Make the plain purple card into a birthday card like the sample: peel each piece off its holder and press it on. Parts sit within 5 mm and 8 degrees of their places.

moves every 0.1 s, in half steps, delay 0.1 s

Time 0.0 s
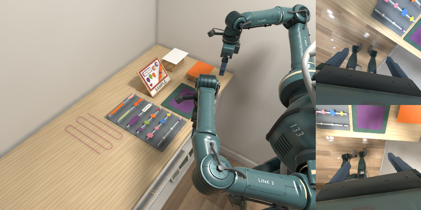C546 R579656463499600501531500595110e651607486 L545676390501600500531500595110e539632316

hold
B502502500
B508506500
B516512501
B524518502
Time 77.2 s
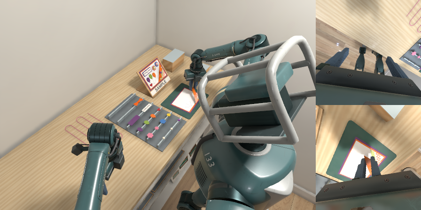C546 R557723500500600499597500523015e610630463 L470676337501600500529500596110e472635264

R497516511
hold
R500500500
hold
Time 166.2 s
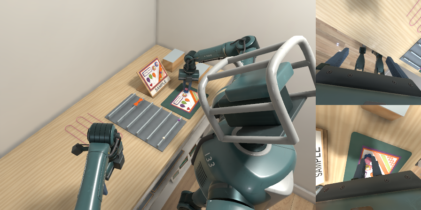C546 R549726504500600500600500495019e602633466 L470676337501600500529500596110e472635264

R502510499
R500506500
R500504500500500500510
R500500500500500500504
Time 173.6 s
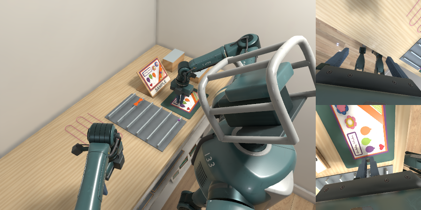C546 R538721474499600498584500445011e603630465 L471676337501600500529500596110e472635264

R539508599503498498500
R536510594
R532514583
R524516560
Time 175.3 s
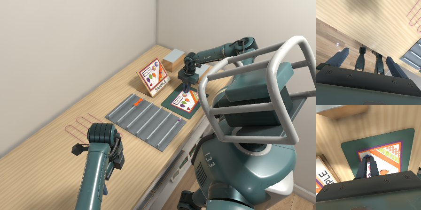C546 R549729503500600500584500446011e602635467 L470676337501600500529500596110e472635264

R500500500500500500500
hold
R500498500
R500488500
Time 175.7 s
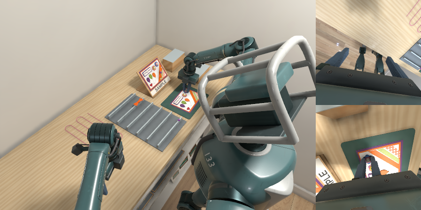C546 R549729503500600500584500446016e602635467 L470676337501600500529500596110e472635264

R498480501
R490484508
R482496512
R485510510
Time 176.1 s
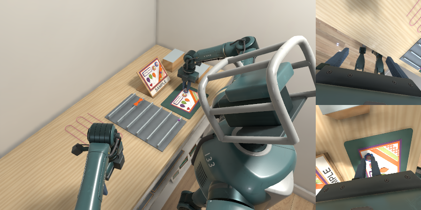C546 R548726504500600500584500446016e602634467 L471676337501600500529500596110e472635264

R493518504
R500514500
hold
hold
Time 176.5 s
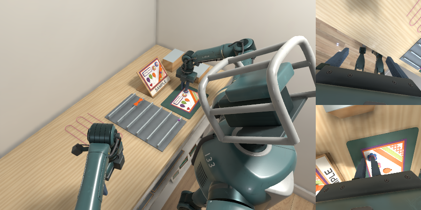C546 R547727505500600500584500446016e601637467 L471676337501600500529500596110e472635264

R500488500
R495468496500500500509
R471458484
R446466468
R423482456
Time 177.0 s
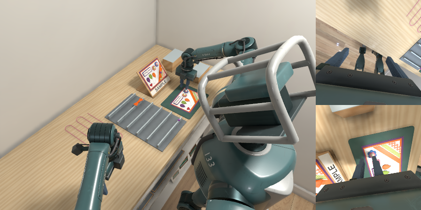C546 R545722504500600500584500446025e602635467 L471676337501600500529500596110e472635264

R415494454500502500500
R413500450
R410500449
R410500449e440588508
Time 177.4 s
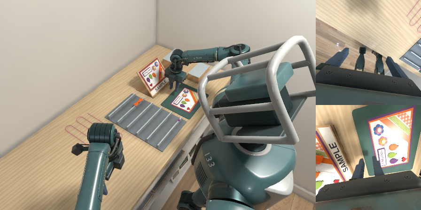C546 R528720494500600500584500445025e597646470 L470676337501600500529500596110e472635264

R409500452502502499500e435578502
R409498455e423572497
R408500457500502500500
R406500463
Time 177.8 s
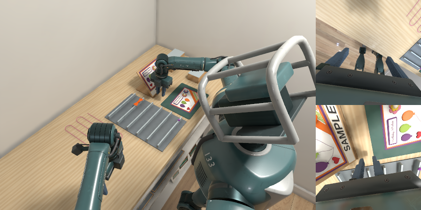C546 R509720484500600500583500444025e583664470 L471676337501600500529500596110e472635264

R405502466501502502500
R411502472
R419502478
R439500486
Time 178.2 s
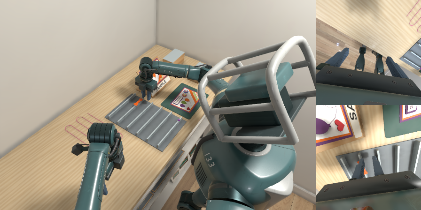C546 R490720476500600500582500443025e564673466 L470676337501600500529500596110e472635264

R463500491
R485500497
hold
hold
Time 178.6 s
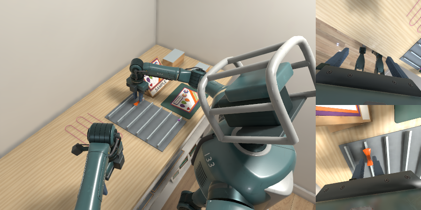C546 R481720474500600500582500443025e554675463 L470676337501600500529500596110e472635264

hold
R500500500500502500500
hold
hold
R501514497
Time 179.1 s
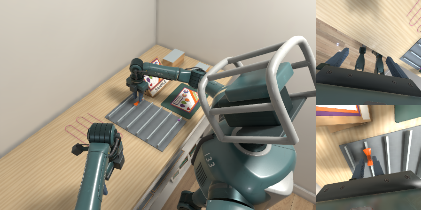C546 R481720474500600500581500442025e554675463 L471676337501600500529500596110e472635264

R503526496500502500500
R503528496
R502518499
hold
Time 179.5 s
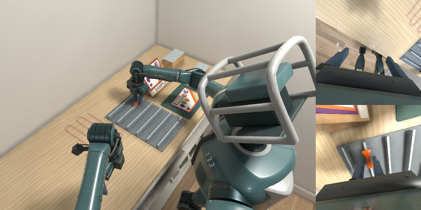C546 R481724473500600500581500441025e555676463 L470676337501600500529500596110e472635264

R500502500
R500500500500500500485
hold
hold
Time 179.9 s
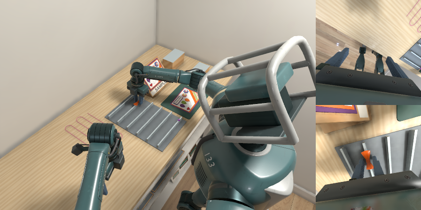C546 R481725473500600500581500441021e555676463 L470676337501600500529500596110e472635264

hold
hold
R500500500500502500497
R500500500500502500497
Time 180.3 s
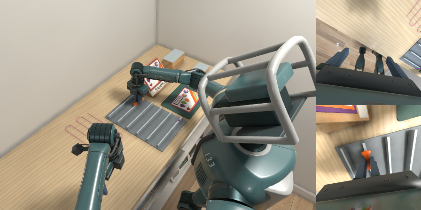C546 R481725473500600500581500441013e555676463 L471676337501600500529500596110e472635264

R500500500500500500497
hold
hold
R500496500496500505500
R504490500492498507500
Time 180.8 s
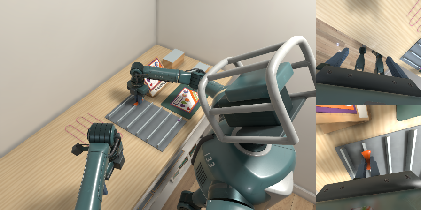C546 R481725473500600500581500441012e555676463 L470676337501600500529500596110e472635264

R523480503493490504500
R543476508498478501500
R576482517502470499500
R602494523502466499500
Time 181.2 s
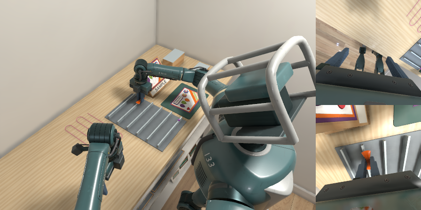C546 R486722474497600496585500447012e561674465 L470676337501600500529500596110e472635264

R615502525502466499500
R613504526500466500500
R614506528501466497500
R612506529501466497500
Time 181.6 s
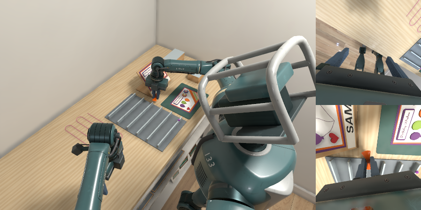C546 R508721480498600498595501470012e583664470 L471676337501600500529500596110e472635264

R612506529500466500500
R612506529500466500500
R615506530502466499500
R612506529502466499500
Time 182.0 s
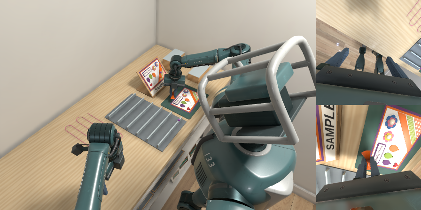C546 R531722486499600499600501495012e599640468 L471676337501600500529500596110e472635264

R607508528502468499500
R594512525502472499500
R571516520500482500500
R544516512
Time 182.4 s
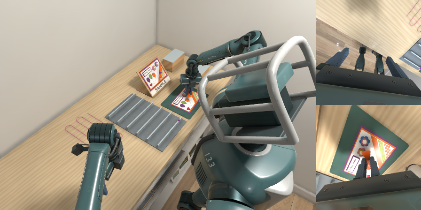C546 R553724492500600500598500519012e606624463 L471676337501600500529500596110e472635264

R521512504
hold
hold
hold
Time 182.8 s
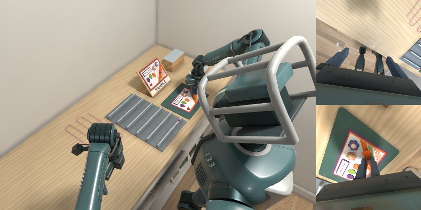C546 R559726494500600500598500522012e607623462 L470676337501600500529500596110e472635264

hold
R498508501
R498516501
R498518501
R500512500
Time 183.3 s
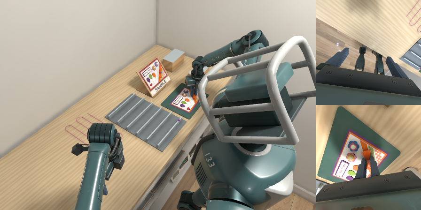C546 R559728494500600500598500522012e607624462 L470676337501600500529500596110e472635264

hold
R500502500500498500505
hold
R500498500
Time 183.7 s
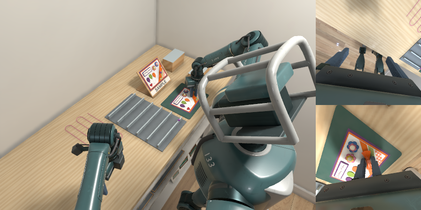C546 R559730494500600500597500523017e606625463 L471676337501600500529500596110e472635264

R500486500
R503478501
R513482502
R522494506
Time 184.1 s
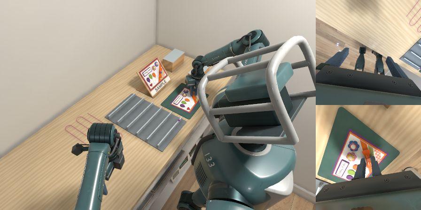C546 R559727494500600500597500523017e607624462 L470676337501600500529500596110e472635264

R517510506
R508518502
R501516497
hold
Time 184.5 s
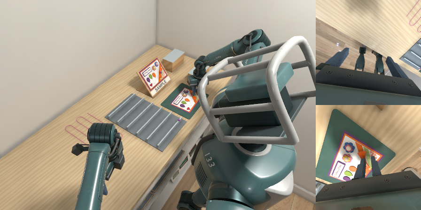C546 R562728495500600500597500523017e608623462 L471676337501600500529500596110e472635264

hold
R499488498
R497468495500502500506
R486458476502514499500
R475464450500526500500
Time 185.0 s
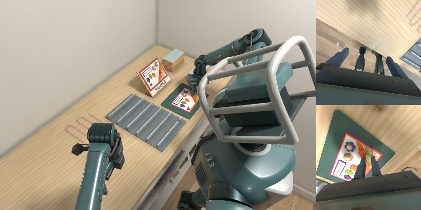C546 R562725495500600500598500522018e608621461 L470676337501600500529500596110e472635264

R465480428499534498500
R459494418499538498500e490488499
R454500413499540498500
R454500413500540500500
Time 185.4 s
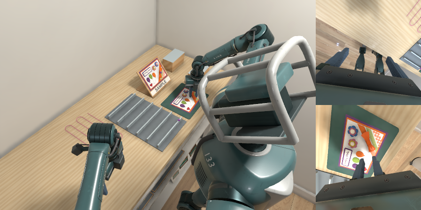C546 R555720481500600501600500500023e607616459 L470676337501600500529500596110e472635264

R457500414500538500500
R455500415498538501500
R455500415497540499500
R455502415499540498500
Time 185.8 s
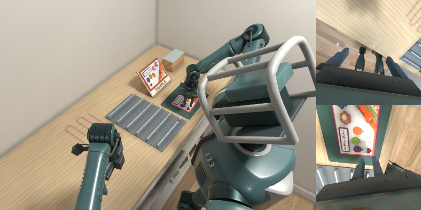C546 R546720463500600501596500472023e604617461 L470676337501600500529500596110e472635264

R457502419500536500500
R461504426500532500500
R472504445500524500500
R482502467500516500500
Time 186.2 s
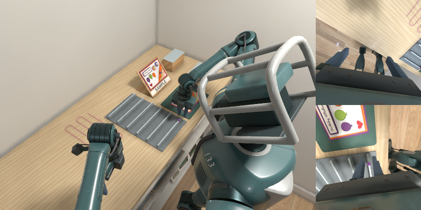C546 R537721446500600501586500448023e599630467 L470676337501600500529500596110e472635264

R491500484500508500500
hold
hold
hold
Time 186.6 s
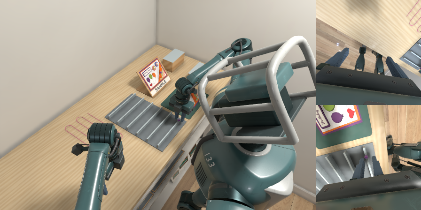C546 R534721441500600501581500442023e598637468 L471676337501600500529500596110e472635264

hold
R497508506
R495516512498498501500
R496522509
R499520503500498500500
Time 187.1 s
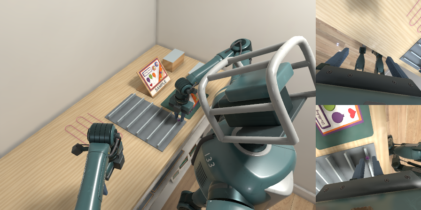C546 R534723442500600500582500442023e598638469 L470676337501600500529500596110e472635264

R500512500
hold
hold
R500500500500500500486
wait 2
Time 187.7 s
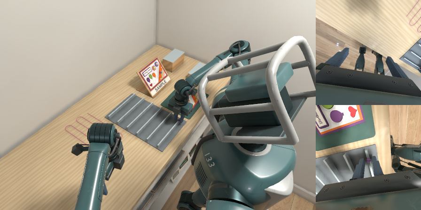C546 R534725443500600500582500443023e597640469 L470676337501600500529500596110e472635264

hold
hold
hold
hold
R500500500500500500497
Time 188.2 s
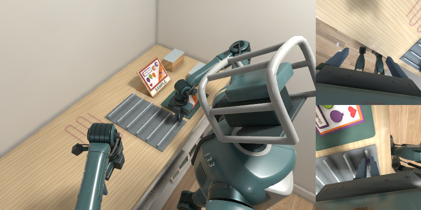C546 R534725443500600500582500443011e597640469 L470676337501600500529500596110e472635264

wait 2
R501496497495500503500
R503490501492500507500
R509478511494500506500
R516470528
